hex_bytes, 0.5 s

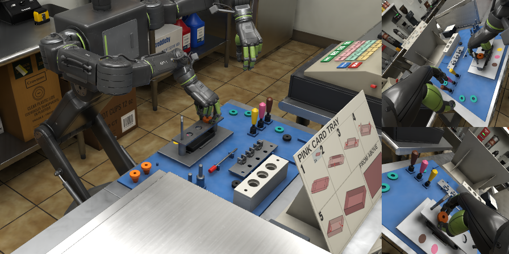R 59 814 1305, 3 100 1, 89 -2 -46, 22, tips 15 28 124, 24 65 126, 6 64 125, -10 43 56, -22 41 51. L 187 688 1469, -1 100 0, -30 0 95, 55, tips 15 -12 125, 24 -82 125, 6 -82 125, -10 -40 66, -21 -39 60. Base. Camera 908, 0 55 84, 100 0 0

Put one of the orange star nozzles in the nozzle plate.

800800800800800800A417C862888F82294784F80A8F68418017F980E8008008008008008008008008006C9800800800800800800800800800800800800800800800800800800
